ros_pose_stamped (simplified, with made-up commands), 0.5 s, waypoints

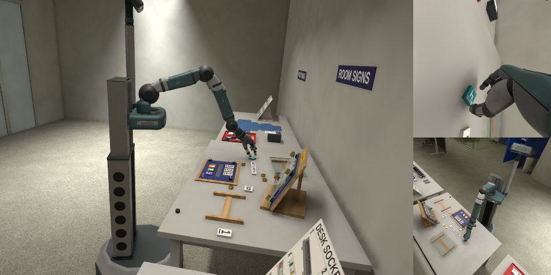R 707 15 34, 33 -42 -85, 79 61 0, 26, tips 15 19 124, 16 76 125, 6 44 74. Base. Camera 170 -1566 606, 14 95 -28, 99 -13 5
pose: {position: {x: 0.7069, y: 0.0155, z: 0.0338}, orientation: {x: 0.423, y: 0.863, z: -0.122, w: 0.249}}
gripper: {position: 0.0260}
thumb: {thumb_x: 0.0148, thumb_y: 0.0186, thumb_z: 0.1245}
index: {index_x: 0.0156, index_y: 0.0756, index_z: 0.1254}
middle: {middle_x: 0.0058, middle_y: 0.0436, middle_z: 0.0741}
base: {forward: 0.0000, left: 0.0000, turn_left: 0.000}

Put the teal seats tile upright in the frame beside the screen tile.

pose: {position: {x: 0.7060, y: 0.0155, z: 0.0129}, orientation: {x: 0.427, y: 0.862, z: -0.119, w: 0.246}}
gripper: {position: 0.0284}
thumb: {thumb_x: 0.0150, thumb_y: 0.0183, thumb_z: 0.1244}
index: {index_x: 0.0150, index_y: 0.0753, index_z: 0.1254}
middle: {middle_x: 0.0057, middle_y: 0.0437, middle_z: 0.0734}
